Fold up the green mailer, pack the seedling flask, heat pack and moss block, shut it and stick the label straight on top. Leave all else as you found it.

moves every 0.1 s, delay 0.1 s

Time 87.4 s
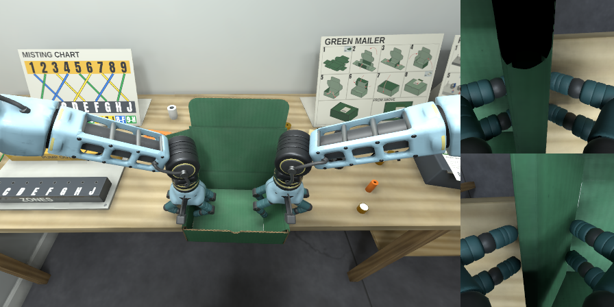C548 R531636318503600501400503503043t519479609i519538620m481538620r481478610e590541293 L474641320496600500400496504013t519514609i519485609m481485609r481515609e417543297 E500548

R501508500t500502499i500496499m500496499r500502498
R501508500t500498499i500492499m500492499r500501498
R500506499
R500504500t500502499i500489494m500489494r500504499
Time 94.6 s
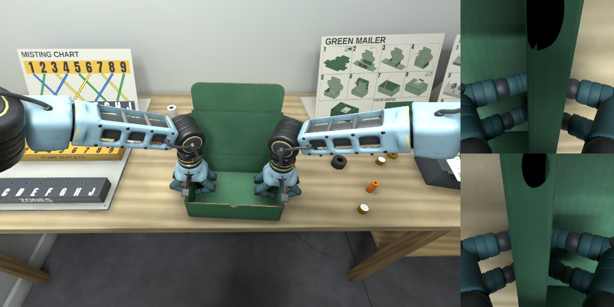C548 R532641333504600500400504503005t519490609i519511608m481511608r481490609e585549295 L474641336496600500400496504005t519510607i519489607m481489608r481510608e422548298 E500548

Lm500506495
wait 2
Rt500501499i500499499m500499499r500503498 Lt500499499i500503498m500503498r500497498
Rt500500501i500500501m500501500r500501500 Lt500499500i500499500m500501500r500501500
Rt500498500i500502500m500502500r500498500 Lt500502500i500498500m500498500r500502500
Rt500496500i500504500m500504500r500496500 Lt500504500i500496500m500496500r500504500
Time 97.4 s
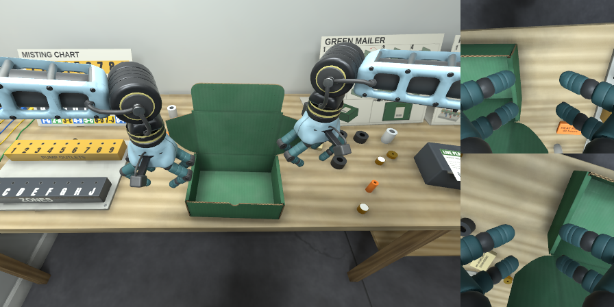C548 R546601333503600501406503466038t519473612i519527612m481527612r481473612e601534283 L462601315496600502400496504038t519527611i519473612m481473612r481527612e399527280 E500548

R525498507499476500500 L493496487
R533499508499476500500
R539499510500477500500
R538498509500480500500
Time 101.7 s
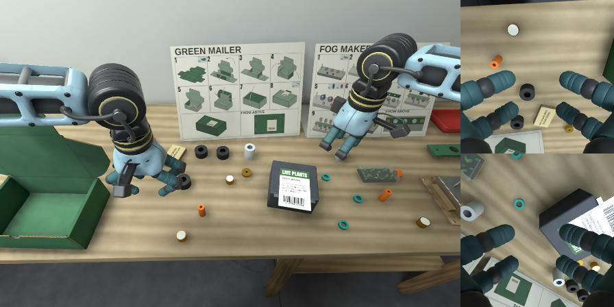C548 R565600338502600501429502430038t519473612i519527612m481527612r481473612e608536276 L459600312495600500400495504038t519527611i519473612m481473612r481527612e395527277 E500548

B506461500
B505468500
B504475500
B503482500
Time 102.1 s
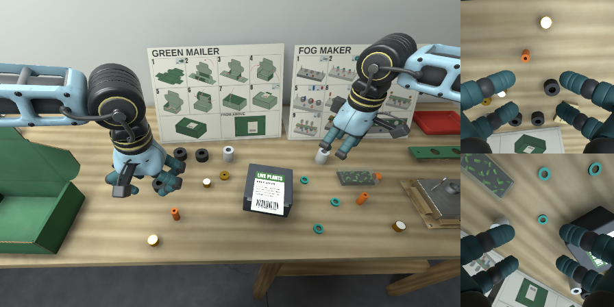C548 R564600338502600501429502430038t519473612i519527612m481527612r481473612e607536276 L459600312495600500400495504038t519527611i519473612m481473612r481527612e394527277 E500548

B502489500
hold
hold
hold
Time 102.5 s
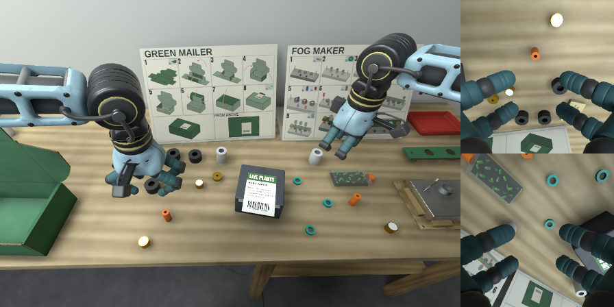C548 R565600338502600501429502430038t519473612i519527612m481527612r481473612e609536276 L460600312495600500400495504038t519527611i519473612m481473612r481527612e396527277 E500548

hold
hold
hold
Rt500497504i500503504m500503504r500497504
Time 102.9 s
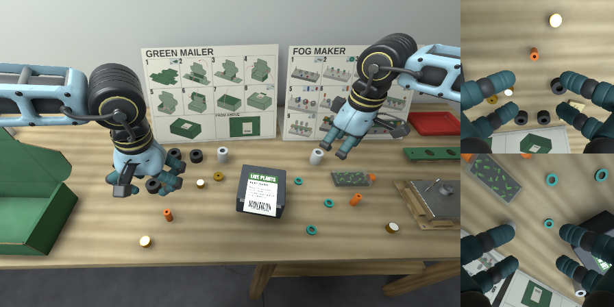C548 R565600338502600501429502430038t519473612i519527612m481527612r481473612e609536276 L460600312495600500400495504038t519527611i519473612m481473612r481527612e396527277 E500548

Rt500487513i500513513m500513513r500487513
Rt500474518i500527518m500527518r500473518
Rt500467515i500530516m500530516r500470516
Rt500477508i500526509m500527509r500474509
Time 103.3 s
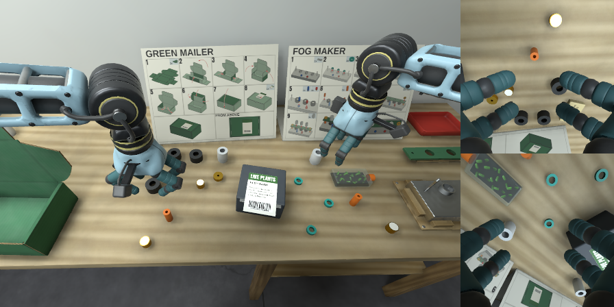C548 R565600338502600501429502430085t519448630i519549629m481549629r481451628e609536276 L460600312495600500400495504038t519527611i519473612m481473612r481527612e396527277 E500548

hold
Rt500495500i500509500m500509500r500491500
hold
Rt500500499i500499500m500499500r500501500
R502500499500498500500t500511500i500489500m500489500r500512500
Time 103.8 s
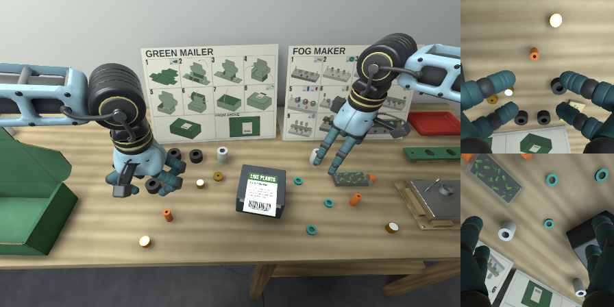C548 R565600338502600501429502430111t519435631i519566631m481565631r481435631e609536276 L460600312495600500400495504038t519527611i519473612m481473612r481527612e396527277 E500548

R506501500500496500500
R512503501500491500500t500511500i500490500m500489500r500511500
R519504503500486500500t500510499i500490499m500490499r500511499
R526506504500482500500t500510499i500490499m500490499r500511499
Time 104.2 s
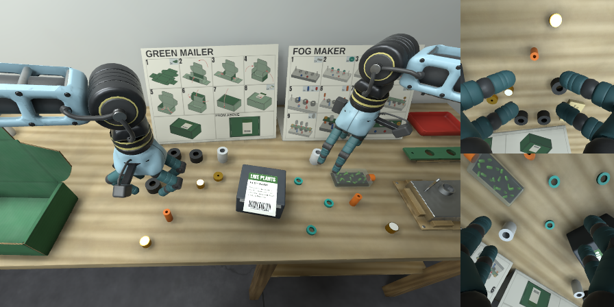C548 R567601339502600501433502426091t519447632i519554632m481554632r481447631e610537275 L460600312495600500400495504038t519527611i519473612m481473612r481527612e396527277 E500548

R531507505500479501500t500504500i500490500m500491500r500504500
R533508505500477501500t500505500i500496500m500496500r500505500
R534508505500476500500t500502500
R533508505500476500500t500508500i500491500m500491500r500512500
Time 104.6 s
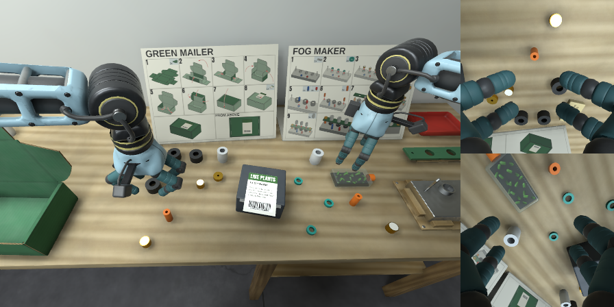C548 R579604341500600501457501410073t519456631i519545631m481545631r481455631e613540272 L460600312495600500400495504038t519527611i519473612m481473612r481527612e396527277 E500548

R533508505500476500500t500501500i500498500m500498500r500503500
R533508505500476500500r500500501
R533509505500476500500r500496500
R529514504500479499500
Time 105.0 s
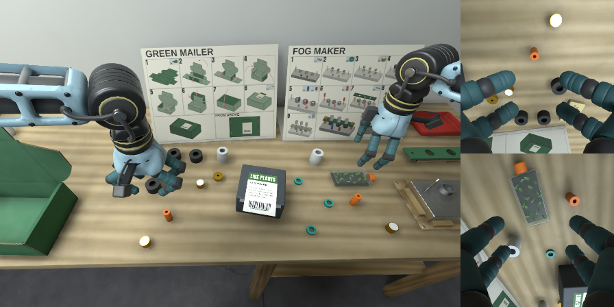C548 R589606343500600500480500402068t519457631i519542631m481542631r481459631e615543270 L460600312495600500400495504038t519527611i519473612m481473612r481527612e396527277 E500548

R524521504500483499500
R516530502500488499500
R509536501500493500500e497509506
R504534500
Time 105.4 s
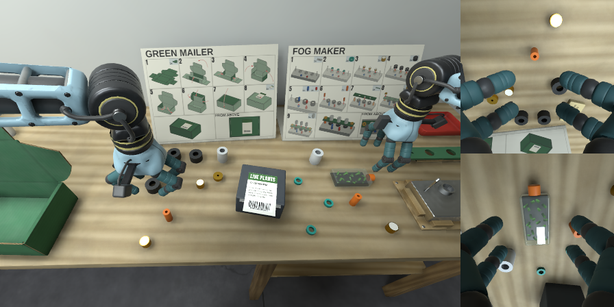C548 R597616344500600500500500400069t519457631i519543631m481543631r481457631e615546271 L460600312495600500400495504038t519527611i519473612m481473612r481527612e396527277 E500548

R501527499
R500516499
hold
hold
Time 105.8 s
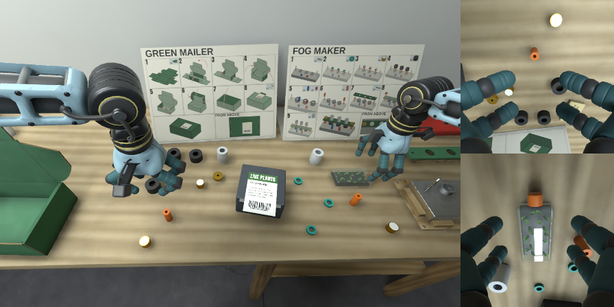C548 R597623344500600499501499400069t519457631i519543631m481543631r481457631e614548272 L460600312495600500400495504038t519527611i519473612m481473612r481527612e396527277 E500548

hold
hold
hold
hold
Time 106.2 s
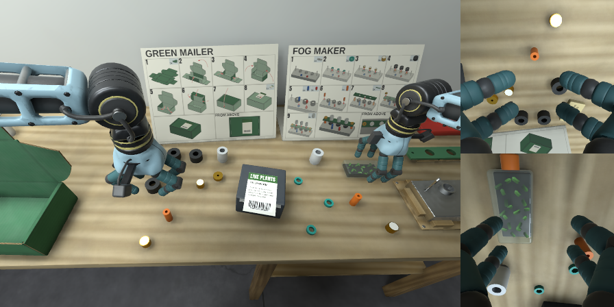C548 R597623344500600500501500400069t519457631i519543631m481543631r481457631e614548272 L460600312495600500400495504038t519527611i519473612m481473612r481527612e396527277 E500548

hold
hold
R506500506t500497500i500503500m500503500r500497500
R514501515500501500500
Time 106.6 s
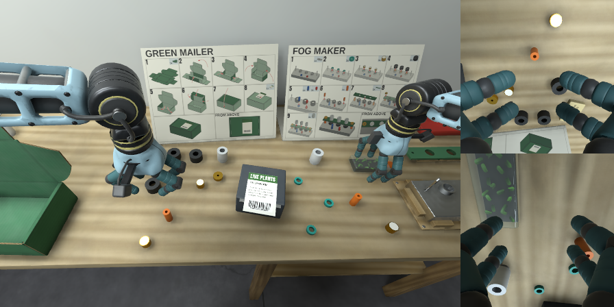C548 R597623345500600500501500400070t519457631i519543631m481543631r481457631e614548272 L460600312495600500400495504038t519527611i519473612m481473612r481527612e396527277 E500548

R523503526500503500500
R529506532500504500500r500499500
R526513529501504499500
R519522521
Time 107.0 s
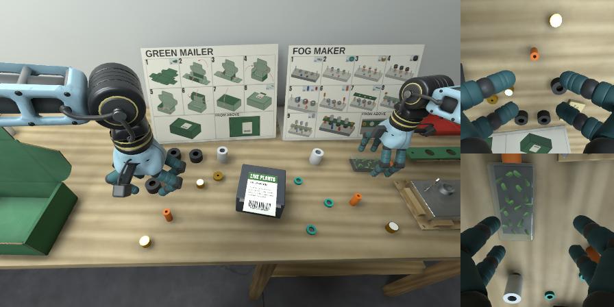C548 R605625353499600499498499400075t519454631i519545631m481545631r481454631e608551280 L460600312495600500400495504038t519527611i519473612m481473612r481527612e396527277 E500548

R509527510
R504527504
R501522500
R500516499
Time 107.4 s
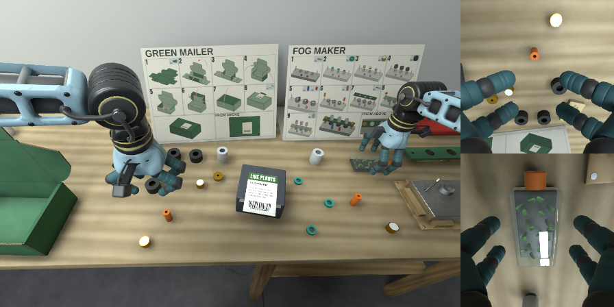C548 R609633357500600499496499400075t519454631i519545631m481545631r481454631e604556284 L460600312495600500400495504038t519527611i519473612m481473612r481527612e396527277 E500548

R499509499
hold
hold
hold
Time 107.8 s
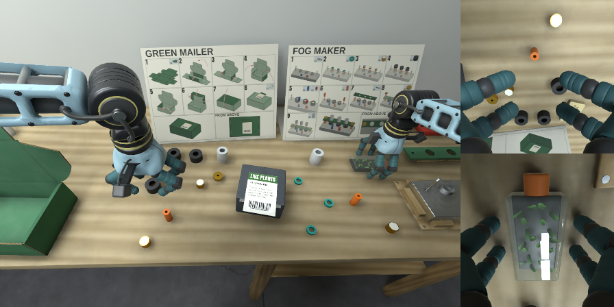C548 R609637357500600500496500400075t519454631i519545631m481545631r481454631e603558284 L460600312495600500400495504038t519527611i519473612m481473612r481527612e396527277 E500548

Rt500506500i500495500m500495500r500506500
Rt500512500i500489500m500489500r500512500
Rt500512500i500489500m500489500r500512500
Rt500512500i500489500m500489500r500512500
Rt500505500i500495500m500495500r500505500
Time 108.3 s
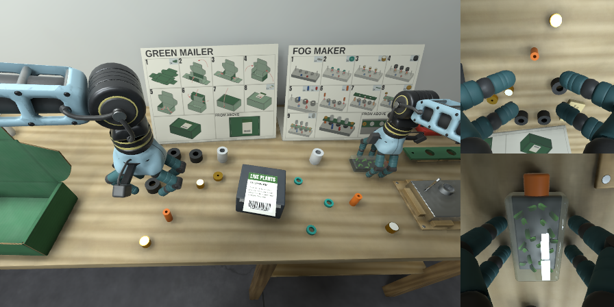C548 R609637357500600500496500400053t519466631i519536631m481535631r481465631e603558284 L460600312495600500400495504038t519527611i519473612m481473612r481527612e396527277 E500548

Rt500501500i500500499m500495500r500501500
Rt500504499i500492499m500493499r500507499
Rt500510498i500484497m500485497r500515497
Rt500514497i500477495m500479495r500522495
Rm500479495
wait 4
R499498498
hold
hold
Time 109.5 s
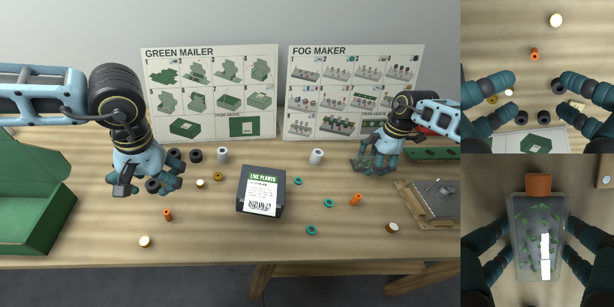C548 R609637357500600500496500400049t519468631i519534631m481533631r481468631e603557284 L460600312495600500400495504038t519527611i519473612m481473612r481527612e396527277 E500548

hold
R499495499
R499489499
R499476499
R499464498
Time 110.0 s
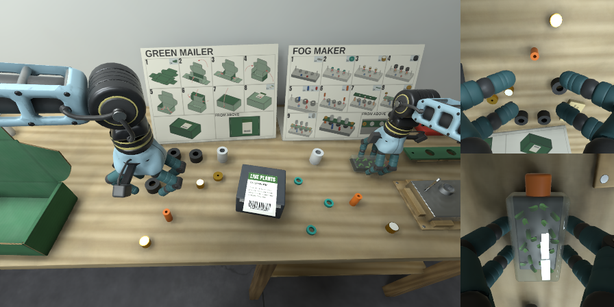C548 R609634357500600500496500400049t519468631i519534631m481533631r481468631e604556284 L460600312495600500400495504038t519527611i519473612m481473612r481527612e396527277 E500548

R499450498500501500500
R497442496
R490442491500504500500e508472490
R482448484500508501500
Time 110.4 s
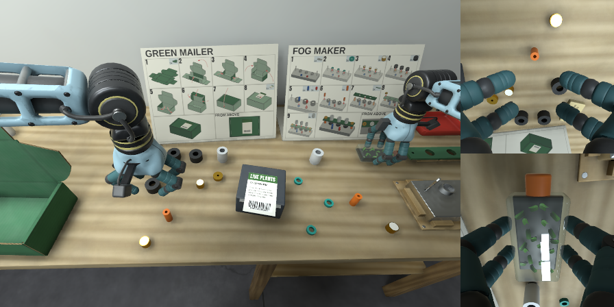C548 R608616357500600501495501400049t519468631i519534631m481533631r481468631e607548280 L460600312495600500400495504038t519527611i519473612m481473612r481527612e396527277 E500548

R469460473499514501500
R459470463499518501500
R452479456499521500500
R449484454499522500500
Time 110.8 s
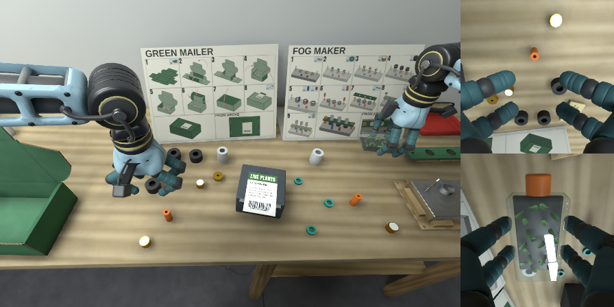C548 R598606348500600501480501402049t519468631i519534631m481533631r481468631e614542271 L460600312495600500400495504038t519527611i519473612m481473612r481527612e396527277 E500548

R448489452499523501500
R448492452499523501500
R447493452499524501500
R447493452499523501500
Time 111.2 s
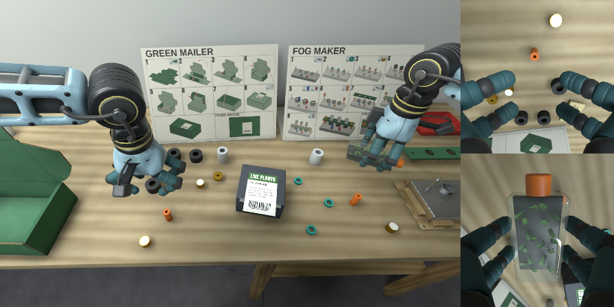C548 R579602331501600501452502412049t519468631i519534631m481533631r481468631e618541265 L460600312495600500400495504038t519527611i519473612m481473612r481527612e396527277 E500548

R447494454499523501500e500492497
R451494457499522501500
R460496466498518501500
R471497475498513501500
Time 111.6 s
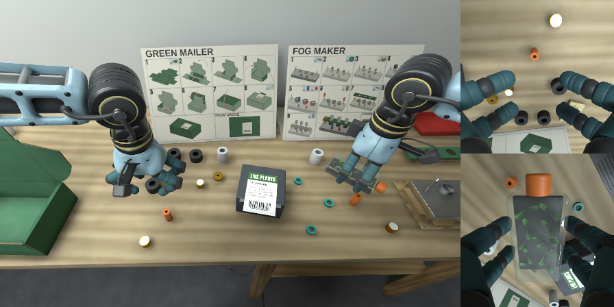C548 R564600319501600502433502426049t519468631i519534631m481533631r481468631e618539264 L460600312495600500400495504038t519527611i519473612m481473612r481527612e396527277 E500548

R483498486
hold
hold
hold
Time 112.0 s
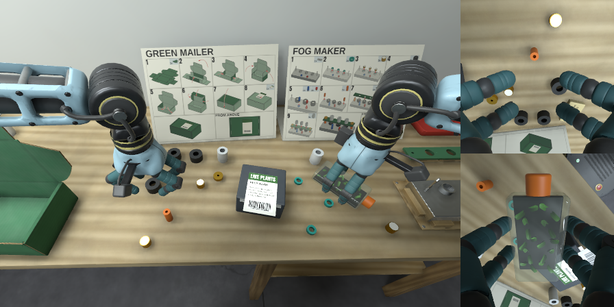C548 R559600314500600500427500432049t519468631i519534631m481533631r481468631e617538265 L460600312495600500400495504038t519527611i519473612m481473612r481527612e396527277 E500548

hold
hold
hold
hold
R500500499
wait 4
B500504500
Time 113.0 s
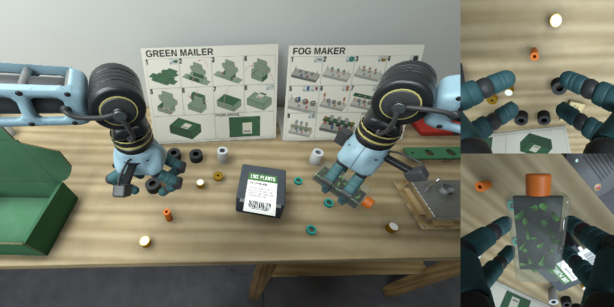C548 R559600314500600500427500432049t519468631i519534631m481533631r481468631e617538265 L460600312495600500400495504038t519527611i519473612m481473612r481527612e396527277 E500548

B500511500
B500519500
B500526500
B500534500
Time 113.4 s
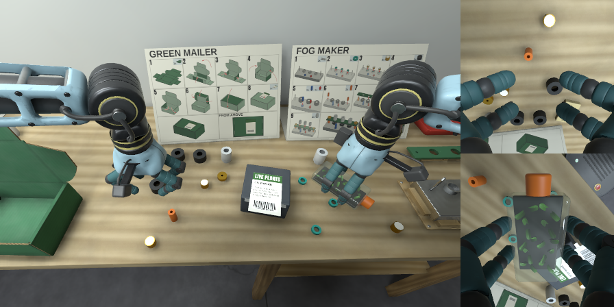C548 R558600314500600500427500432049t519468631i519534631m481533631r481468631e616538265 L459600312495600500400495504038t519527611i519473612m481473612r481527612e395527277 E500548

B500542499
B500548499
B499553499
B499559500
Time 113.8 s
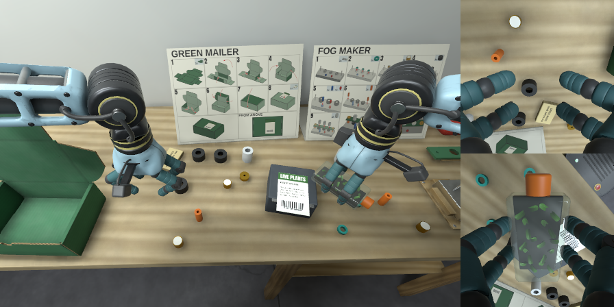C548 R559600314500600500427500431049t519468631i519534631m481533631r481468631e620538265 L459600312495600500400495504038t519527611i519473612m481473612r481527612e399527277 E500548

B500563500
B500567500
B500570499
B499572499
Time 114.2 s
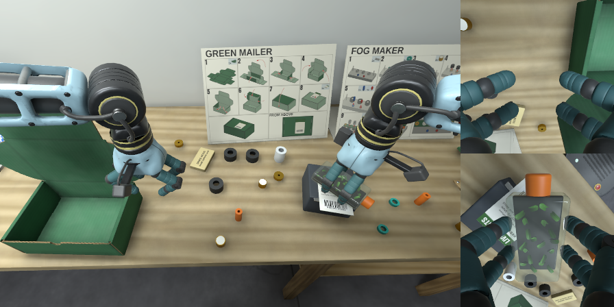C548 R559600314500600500427500431049t519468631i519534631m481533631r481468631e617538265 L460600312495600500400495504038t519527611i519473612m481473612r481527612e396527277 E500548

B499572499
B500572500
B500572500
B500570499
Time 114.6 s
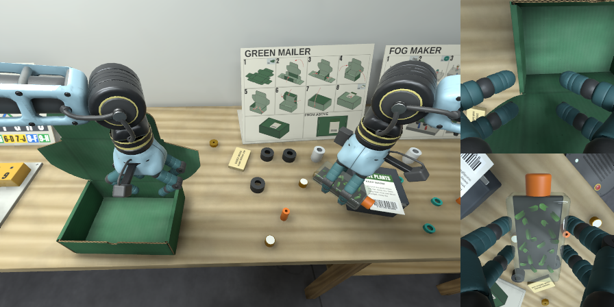C548 R559600314500600500427500432049t519468631i519534631m481533631r481468631e617538265 L460600312495600500400495504038t519527611i519473612m481473612r481527612e396527278 E500548

B499567499
B500563499
B500559500
B500554500
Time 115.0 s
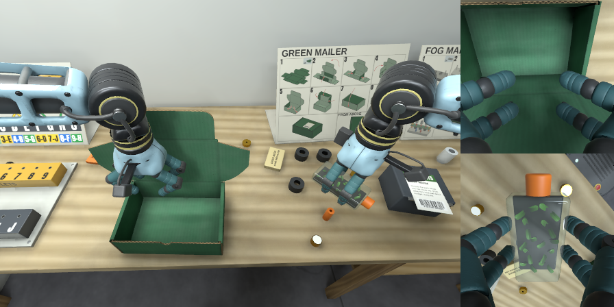C548 R559600314500600500427500432049t519468631i519534631m481533631r481468631e618538265 L460600312496600500400496504038t519527611i519473612m481473612r481527612e397527278 E500548

B499549500
B499542499
B500535499
B500528500
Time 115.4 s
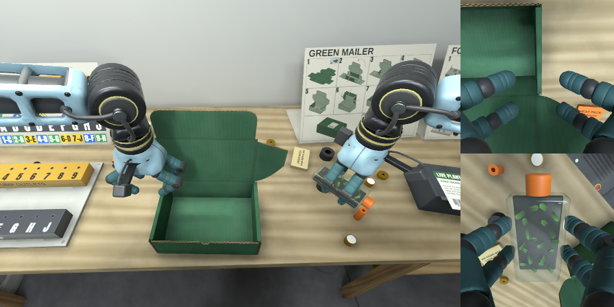C548 R559600314500600500427500432049t519468631i519534631m481533631r481468631e618538265 L460600312496600500400496504038t519527611i519473612m481473612r481527612e397527277 E500548

B500520500
B500512500
hold
hold
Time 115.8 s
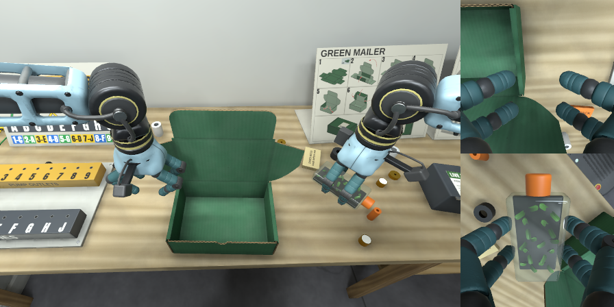C548 R559600314500600500427500432049t519468631i519534631m481533631r481468631e618538265 L460600312496600500400496504038t519527611i519473612m481473612r481527612e397527277 E500548

hold
hold
hold
hold
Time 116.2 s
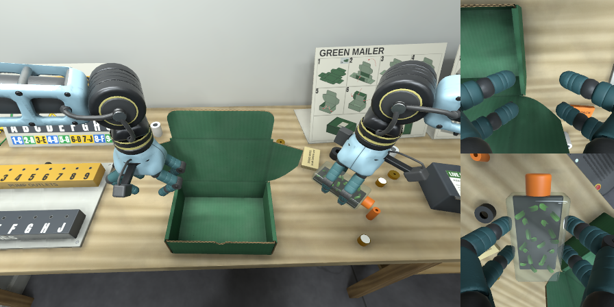C548 R559600314500600500427500431049t519468631i519534631m481533631r481468631e617538265 L460600312495600500400495504038t519527611i519473612m481473612r481527612e396527277 E500548

hold
hold
hold
Lt500503504i500497504m500497504r500503504
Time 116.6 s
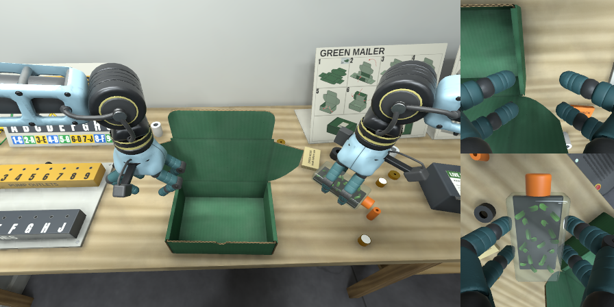C548 R559600314500600500427500432049t519468631i519534631m481533631r481468631e617538265 L460600312495600500400495504038t519527611i519473612m481473612r481527612e396527277 E500548

Lt500513513i500487513m500487513r500513513
Lt500526519i500473519m500473519r500527519
Lt500533515i500470516m500470516r500530516
Lt500523508i500473509m500473509r500526509
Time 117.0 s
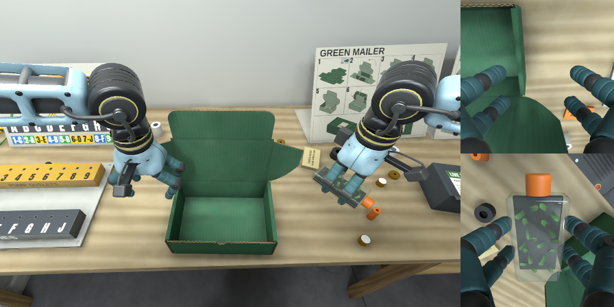C548 R559600314500600500427500432049t519468631i519534631m481533631r481468631e617538265 L460600312495600500400495504085t519552630i519451629m481451629r481549629e396527277 E500548

Li500484502
Lt500506500i500491500m500491500r500509500
hold
Lt500500499i500502500m500501500r500499500
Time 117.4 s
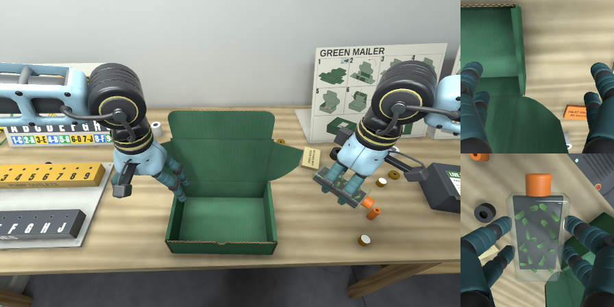C548 R559600314500600500427500432049t519468631i519534631m481533631r481468631e617538265 L460600312495600500400495504112t519566631i519434631m481435631r481565631e396527277 E500548

R497500497500501500500 L498500500500501500500t500488500i500512500m500511500r500489500
R493500493500503500500 L495500500500503500500
R484502487500507500500 L490500502500508500500t500489499i500510499m500511499r500490499
R475503480500511500500 L485500504500512500500t500491499i500510499m500510499r500490499
